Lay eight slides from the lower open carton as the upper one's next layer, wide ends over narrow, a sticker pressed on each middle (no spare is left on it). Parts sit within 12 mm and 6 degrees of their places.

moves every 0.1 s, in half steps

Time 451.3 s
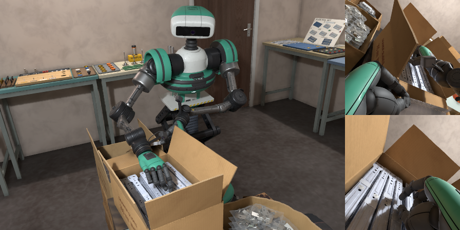C523 R486651445523589460544454423000t517556617i521582626m506544574r490540565l479539560e434630560 L482639504419520445442489581000t516457624i517448626m507455563r490457556l478458551e576635598

Rt497493504
R499502497t497492504
R499488497504500501500t497490504
R497472497509500506500t497489504
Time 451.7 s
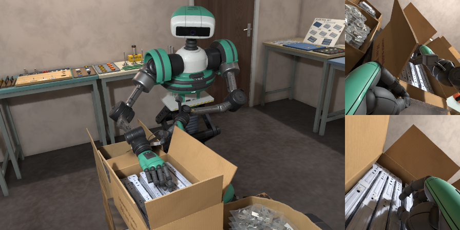C523 R486650445522590462545456422000t516551620i521582626m506544574r490540565l479539560e434630559 L482639503419521445442489581000t516457624i517448626m507455563r490457556l478458551e576635598

R494462498517500511500t497491504
R494460500524500514500t500499501
R494466500526500515500t503505498
R496474500519500512500t503507497
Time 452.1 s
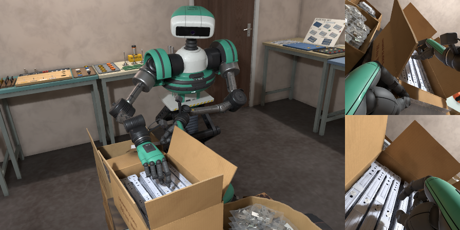C523 R484643445513596477548474416000t516548621i521582626m506544574r490540565l479539560e436623553 L482639503419520445442489581000t516457624i517448626m507455563r490457556l478458551e576635598

R497486501510500506500t503506498i500501500
Rt501503499
hold
hold
R487484523503500497500t498479505i494496500r500500501
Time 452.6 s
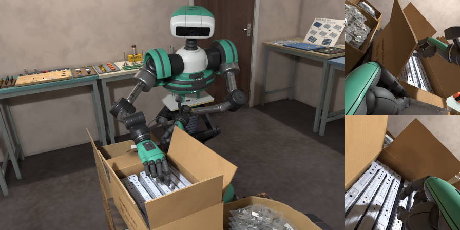C523 R484642445511597480548477416000t517553619i521583626m506544574r490540565l479539560e437621551 L482639503419521445442489581000t516457624i517448626m507455563r490457556l478458551e576635598

R471468546506502496500i494490500
R453458568509502493500t498482504i495489500e430476541
R451454579514502493500i498488500
R453454589516504491500i500488500
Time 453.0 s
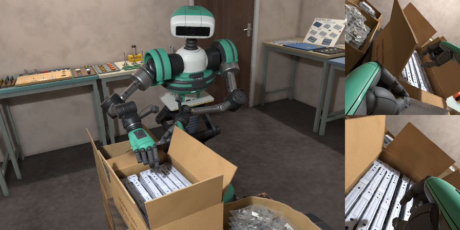C523 R476635458515598486546480413011t515532624i515572626m506544574r490540566l479539560e424617559 L482639503419520445442489581000t516457624i517448626m507455563r490457556l478458551e576635598

R461462592519504490500t500504499i500496499l500500499
R467468592519502490500t500499500i500497500l500500499e452490554
R472472592520500489500t500501500i500497500l500500499
R472476592522500489500t500503499i500492499m500500499r500500499
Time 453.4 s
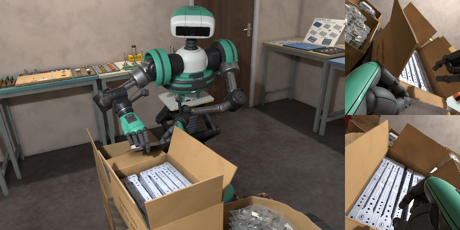C523 R469628478522597497543487410007t515532624i515565626m506544574r490540566l479539559e414616571 L482639503419521445442489581000t516457624i517448626m507455563r490457556l478458551e576635598

R470480589522502489500t500499501i500498500m500500501r500500501l500500501 Lt502476489
R476494576516502491500t500498500m500500501
R481506557514500493500i500502501m500500501r500500501
R490508530
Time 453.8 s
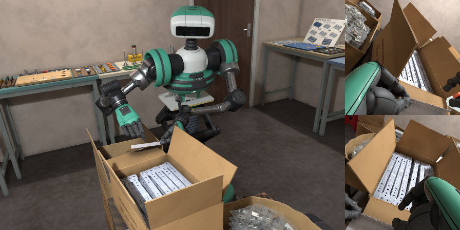C523 R465626494529595507540494409007t515532624i515563626m506544574r490540567l478539560e414625579 L482639503419520445442489581000t515457624i517448626m507455563r490457556l478458551e576635598

hold
hold
hold
R507522505
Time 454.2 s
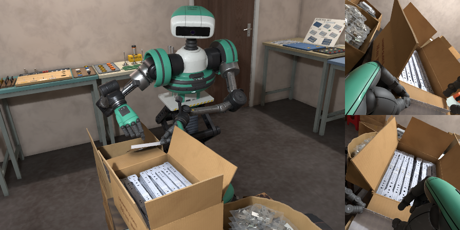C523 R464626495529595509541496409007t515531624i516563626m506544574r490540566l478539560e414625580 L482639503419521445442489581000t515457624i517448626m507455563r490457556l478458551e576635598

R512542507
R512546507502500501500
R511536504
R507522503
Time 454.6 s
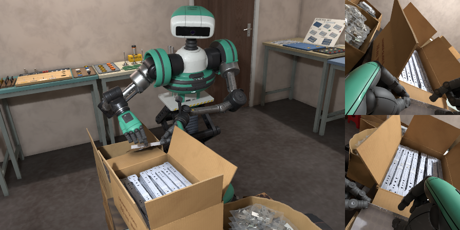C523 R467635496529595510541497409007t515531624i516563626m506544574r490540566l478539560e415629583 L482639503419521445442489581000t515457624i517448626m507455563r490457556l478458551e576635598

hold
hold
hold
Rt500504500i500493499
hold
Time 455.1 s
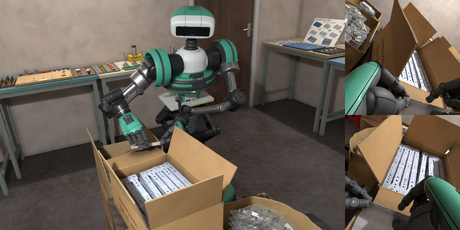C523 R467636496529595510541497409006t515532624i516561626m506544574r490540566l478539560e415629583 L482639503419521445442489581000t515457624i517448626m507455563r490457556l478458551e576635598

Ri501494500
Rt500503500i501495500
Rt500503500i501495500
Rt500503500
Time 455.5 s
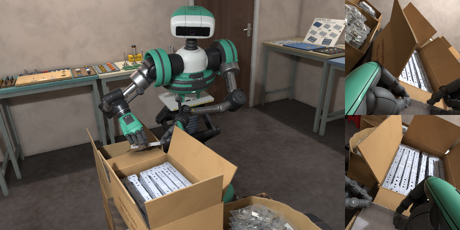C523 R467636496529595510541497409000t515536624i517554626m506544574r490540566l478539560e415629583 L482639503419521445442489581000t515457624i517448626m507455563r490457556l478458551e576635598

Rt500504500
Ri500498500
Rt500504500i500499500
Rt500501500i500496499r500500499
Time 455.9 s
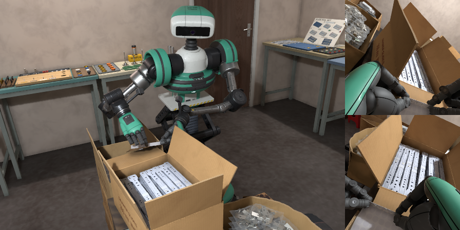C523 R467636496529595510541497409000t515539624i517552626m506544574r490540566l478539560e415629583 L482639503419521445442489581000t515457624i517448626m507455563r490457556l478458551e576635598

Rt500505498i501492497m500500497r500500497l500500498
Rt500506498i501492497l501500497
Rt501508497i502492497m500500497r500500497
Rm500500497r500500497l501501497
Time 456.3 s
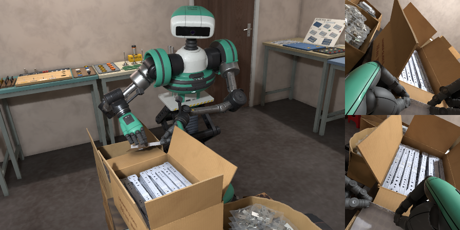C523 R467636496529595510541497409000t515539624i517551625m506544572r490540563l479539557e415629583 L482639503419521445442489581000t515457624i517448626m507455563r490457556l478458551e576635598

Rm500500497r500500497
Rm500500497r500500497l500500498
Rt500507498i500492497m500500497r500500497l500500498
hold
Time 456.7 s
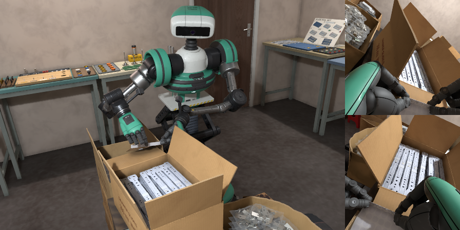C523 R467636496529595510541497409000t516540624i517551625m506544568r490540560l479540555e415629583 L482639503419521445442489581000t515457624i517448626m507455563r490457556l478458551e576635598

Rm500500497r500501498l500501498
hold
hold
R498496499m500501499r500501499l500501499
R496494499
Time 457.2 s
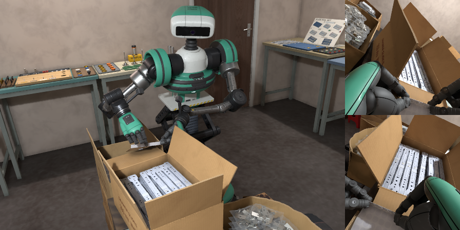C523 R467636496529595510541497409000t515540624i517551625m506544565r490541558l478541552e415629583 L482639503419520445442489581000t515457624i517448626m507455563r490457556l478458551e576635598

R494492498
R493492497
R491490496
R489490496 Lt503475488
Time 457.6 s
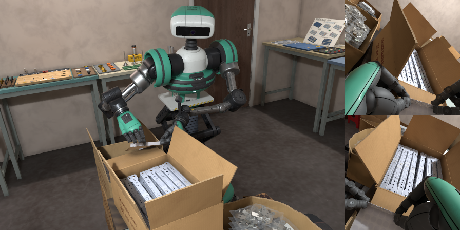C523 R465634496529595510541497409000t516540624i517551625m506545564r490542557l478541552e415628583 L482639503419520445442489581000t515457624i517448626m507455563r490457556l478458551e575635598

R489490496
R489490496
R489488496
R491490496
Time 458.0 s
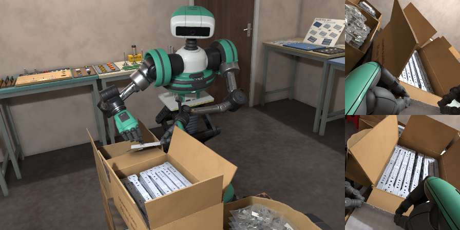C523 R463632495529595510541497409000t515540624i517551625m506545564r490542557l478541552e415627582 L482639503419521445442489581000t515457624i517448626m507455563r490457556l478458551e576635598

R494492498
hold
hold
hold
R510500470500498506500
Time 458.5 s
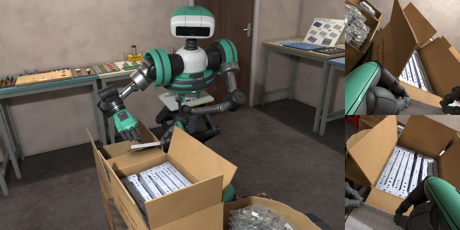C523 R462631494529595510541497409000t515540624i517551625m506545564r490542557l478541552e415627581 L482639503419521445442489581000t515457624i517448626m507455563r490457556l478458551e576635598

R518498440501498513500
R519498432502498516500
R518498440501498513500
R515498448500498511500
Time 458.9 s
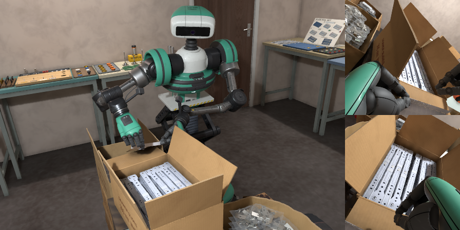C523 R466631482519597512543503410000t515540624i517551625m506545564r490542557l478541552e413613570 L482639503419521445442489581000t515457624i517448626m507455563r490457556l478458551e575635598

R512498449500500511500
R512502444500502511500e536492448
R517504436499500513500e564526437
R524506434501498513500e581532431
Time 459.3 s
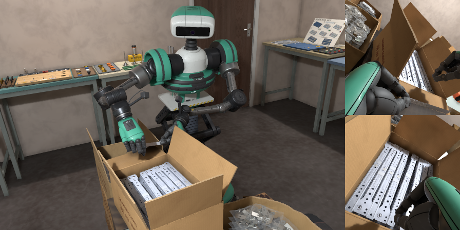C523 R467632470511598513543507410000t515540624i517551625m506545564r490542557l478541552e420610559 L482639504419521445442489581000t515457624i517448626m507455563r490457556l478458551e576636598

R529508428502498516500e590514431
R537520418503498520500
R542524416501498520500
R541526426501500518500
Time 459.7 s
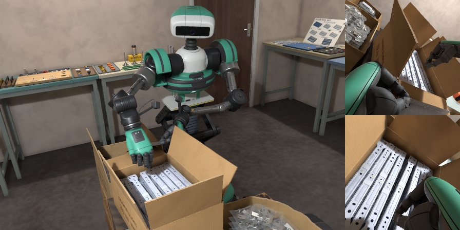C523 R473635454499599516543515411000t515540624i517551625m506545564r490542557l478541552e441610543 L482639503419521445442489581000t515457624i517448626m507455563r490457556l478458551e575635598

R530522447498500514500
R516510476
hold
R500498500
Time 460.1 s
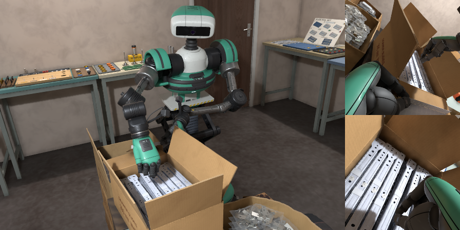C523 R477638447493598516542517411000t515540624i517551625m506545564r490542557l478541552e450606539 L482639503419520445442489581000t515457624i517448626m507455563r490457556l478458551e575635598

R500500500500500500500
hold
hold
hold
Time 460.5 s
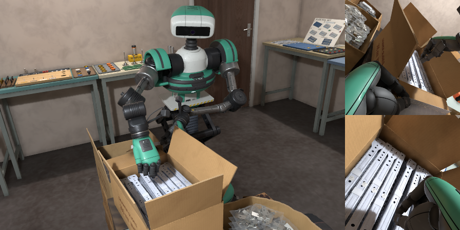C523 R477638446493598516542517411000t515540624i517551625m506545564r490542557l478541552e450606539 L482639503419521445442489581000t515457624i517448626m507455563r490457556l478458551e575635598

R500508500502500501500t501506498i501494498r500501500
R500518500506500502500t500502499i500498499
R501522498506500502500t500499500i500501500r500499500
R499522497505500504500t500499500i500501500r500499500
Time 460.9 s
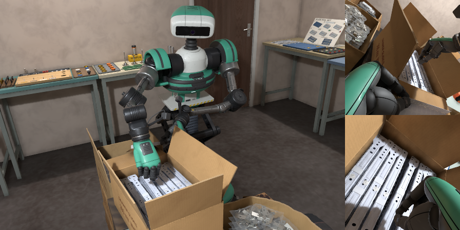C523 R477641446492598519541520411000t515539624i517551625m506545564r490542557l478541552e452606538 L482639503419521445442489581000t515457624i517448626m507455563r490457556l478458551e575635598

R499522497505500504500t500498500i500502500
R500520500506500502500t500497500i500502500
R500514500t500495500i499506500m500500501r500500501l500500501
Rt500490500i498512500m500500502r500500502l500500503
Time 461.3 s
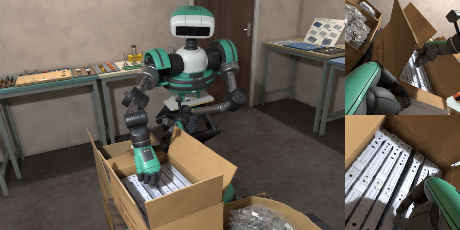C523 R476645446490597522541524412000t515536624i517554625m506545565r490541558l478541552e455605537 L482639503419521445442489581000t515457624i517448626m507455563r490457556l478458551e575635598

Rt500490500i498513500m500498505r500499506
Rt500493500m500499504l501498505
Ri500505500l500499503
Rm500500502r500500502
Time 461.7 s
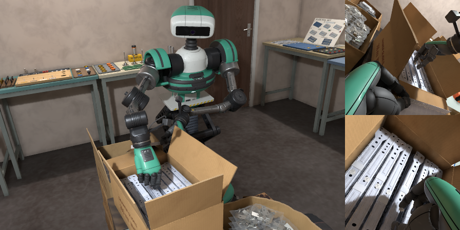C523 R476645446490597522541524412014t515527624i515567625m507544569r491540563l479540557e455605537 L482639503419521445442489581000t515457624i517448626m507455563r490457556l478458551e575635598

Rm500500502r500500502l500500502
Rm500500502
Ri500501500m500499503r500500502l501499502
Ri501502500
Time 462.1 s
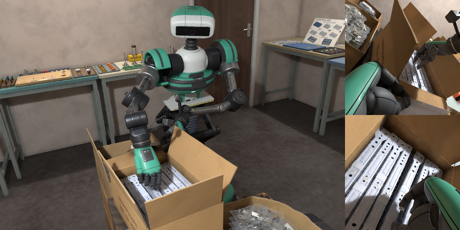C523 R476645446490597522541524412015t515526624i515568625m507543572r491540565l478540559e455605537 L482639503419521445442489581000t515457624i517448626m507455563r490457556l478458551e575635598

Ri501502500
Ri501502500
Ri501503500
Ri501503500
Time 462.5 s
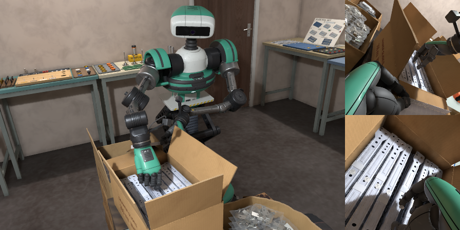C523 R476645446490597522541524412016t515526624i517571625m507543573r491540566l479539560e455605537 L482639503419521445442489581000t515457624i517448626m507455563r490457556l478458551e575635598

Ri501503500
Ri501503500
Ri501503500
Ri502503500
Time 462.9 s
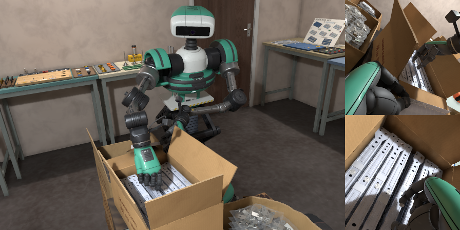C523 R476645446490597522541524412018t515526624i518575625m507543573r491540566l479539560e455605537 L482639503419521445442489581000t515457624i517448626m507455563r490457556l478458551e575635598

Ri502504500
Ri502504500
Ri502504500
hold
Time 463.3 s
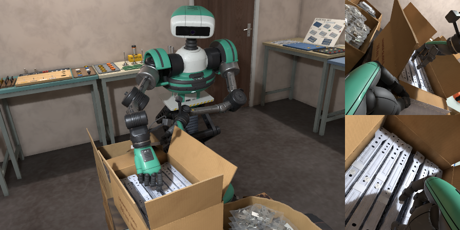C523 R476645446490597522541524412020t515526624i521580625m507543573r491540566l479539560e455605537 L482639503419521445442489581000t515457624i517448626m507455563r490457556l478458551e575635598

hold
hold
Rt501504500
Rt500507500
Rt502512497
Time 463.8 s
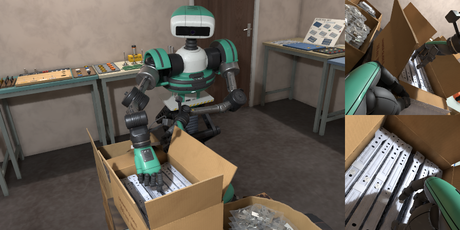C523 R476645446490597522541524412017t515529624i521580625m507543573r491540566l479539560e455605537 L482639503419521445442489581000t515457624i517448626m507455563r490457556l478458551e575635598

Rt502512497
Rt502512496
Rt502511496
Rt502511495
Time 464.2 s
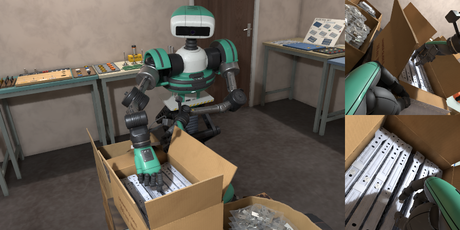C523 R476645446490597522541524412003t518544620i521580625m507543573r491540566l479539560e455605537 L482639503419521445442489581000t515457624i517448626m507455563r490457556l478458551e575635598

Rt502511495
Rt502510494
Rt502510494
Rt502508495
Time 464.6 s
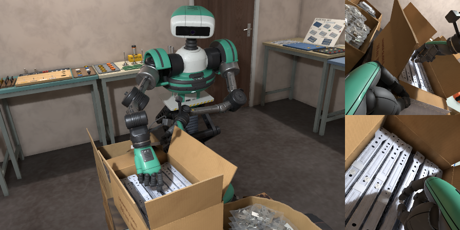C523 R476645446490597522541524412000t520557613i521580625m507543573r491540566l479539560e455605537 L482639503419521445442489581000t515457624i517448626m507455563r490457556l478458551e575635598

Rt501506497
Rt501505498i500496500
Rt500504499i501498501
Rt501504499i502498501
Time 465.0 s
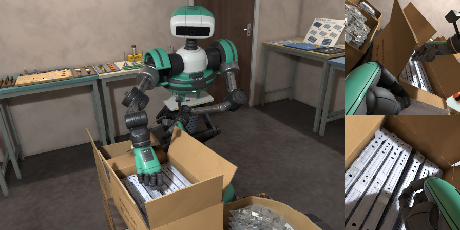C523 R476645446490597522541524412000t521563610i521578626m507543573r491540566l479539560e455605537 L482639503419521445442489581000t515457624i517448626m507455563r490457556l478458551e575635598

Rt500504498i501498500
Rt501505497i501498500
Rt501505497i500498501
Rt501505497i500498501
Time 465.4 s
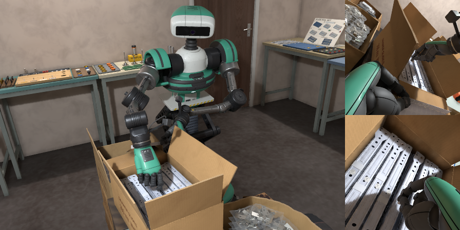C523 R476645446490597522541524412000t522567609i523576626m507543574r491540566l479539560e455605537 L482639503419521445442489581000t515457624i517448626m507455563r490457556l478458551e575635598

Rt501505497
hold
Rt500504496i499498500
hold
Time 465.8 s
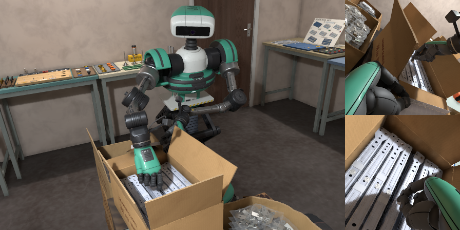C523 R476645446490597522541524412000t523569607i523576627m506543574r491540566l479539560e455605537 L482639503419521445442489581000t515457624i517448626m507455563r490457556l478458551e575635598

Rt500504496
Ri500498500
Rt498493505i501498500
hold
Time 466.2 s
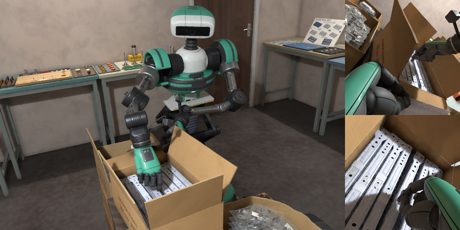C523 R476645446490597522541524412000t523569607i523576627m506543574r491540566l479539560e455605537 L482639503419521445442489581000t515457624i517448626m507455563r490457556l478458551e575635598

Ri501498500
Rt499496502i500498500
Rt499497501i499498500
Rt499497502i499498500
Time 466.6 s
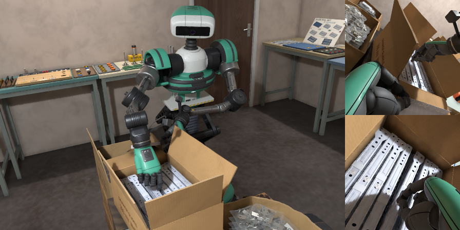C523 R476645446490597522541524412000t521562612i523573627m507543573r491540566l479539560e455605537 L482639503419521445442489581000t515457624i517448626m507455563r490457556l478458551e575635598

Rt499497503i499498500
Ri500498500
Rt500499502i500498500
Ri500498500
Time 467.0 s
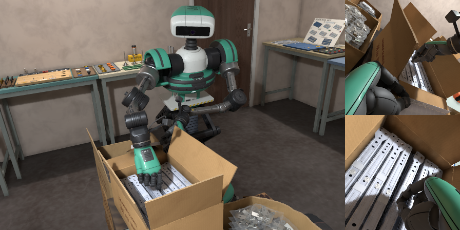C523 R476645446490597522541524412000t520559615i522571627m507543573r491540566l479539560e455605537 L482639503419521445442489581000t515457624i517448626m507455563r490457556l478458551e575635598

Rt500500501i500498500
Rt500499501i500498500
Ri500498500
Ri500498500
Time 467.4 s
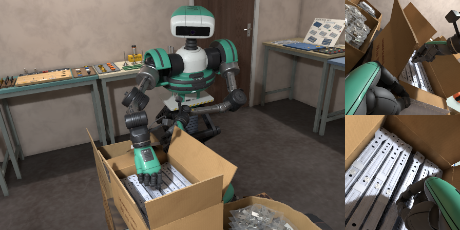C523 R476645446490597522541524412000t520558616i522568627m507543573r491540566l479539560e455605537 L482639503419521445442489581000t515457624i517448626m507455563r490457556l478458551e575635598

Ri500498500
Ri500498500
Ri499495499
Ri499495499
Ri499495499
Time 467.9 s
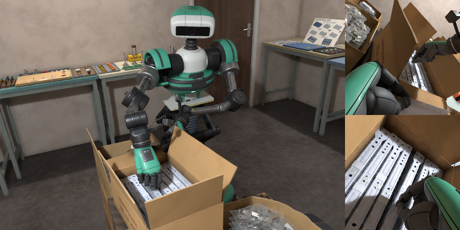C523 R476645446490597522541524412000t520557617i522565627m507543573r491540566l479539560e455605537 L482639503419521445442489581000t515457624i517448626m507455563r490457556l478458551e575635598

Ri500495499
Rt499499501i499495499
Rt499500501
hold
